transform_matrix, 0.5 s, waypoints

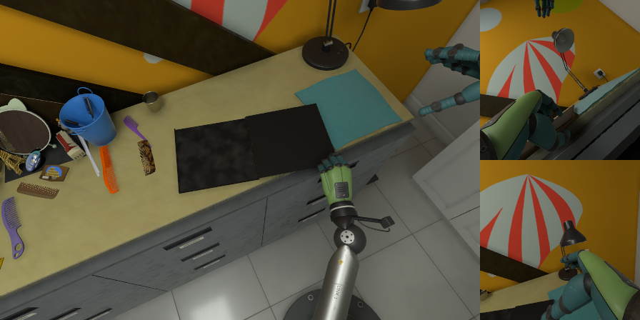R 504 -226 334, 68 46 -57, 70 -64 32, 96, tips 15 -12 123, 21 106 124, 4 106 125, -13 107 122, -28 104 102. L 546 -126 24, 73 -34 -59, -54 24 -81, 17, tips 15 -24 124, 15 -69 125, 6 -43 75, -10 -40 66, -21 -39 60. Camera 334 255 742, 43 -19 -88, -48 -88 -4
right matrix: 0.217 0.702 0.678 0.504 0.619 -0.636 0.461 -0.226 0.755 0.319 -0.573 0.334; gripper: 0.096; thumb: 0.015 -0.012 0.123; index: 0.021 0.106 0.124; middle: 0.004 0.106 0.125; ring: -0.013 0.107 0.122; little: -0.028 0.104 0.102
left matrix: -0.416 -0.536 0.734 0.546 -0.909 0.238 -0.341 -0.126 0.008 -0.810 -0.587 0.024; gripper: 0.017; thumb: 0.015 -0.024 0.124; index: 0.015 -0.069 0.125; middle: 0.006 -0.043 0.075; ring: -0.010 -0.040 0.066; little: -0.021 -0.039 0.060

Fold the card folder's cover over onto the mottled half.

right matrix: 0.217 0.703 0.678 0.504 0.618 -0.636 0.462 -0.226 0.755 0.319 -0.572 0.334
left matrix: -0.408 -0.539 0.737 0.565 -0.913 0.223 -0.342 -0.131 0.020 -0.812 -0.583 0.028; ring: -0.010 -0.041 0.067; little: -0.021 -0.040 0.060
